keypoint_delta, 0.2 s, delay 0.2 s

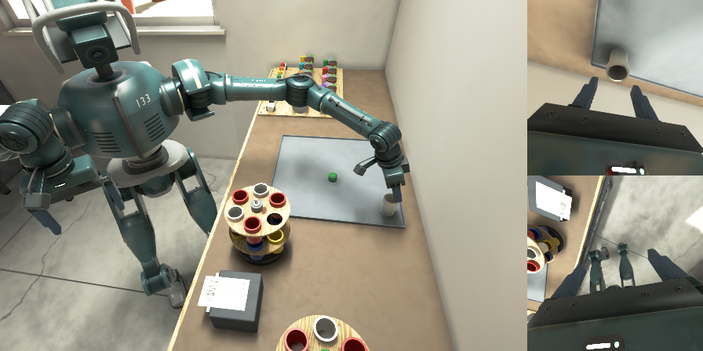R -378 443 375, 0 100 0, -89 0 -46, 110. L 352 669 614, 34 94 -3, 9 0 100, 59. Base. Camera 777, -4 69 72, 100 6 0

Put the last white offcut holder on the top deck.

R500500500 L499502499500500500500500500 B500500500
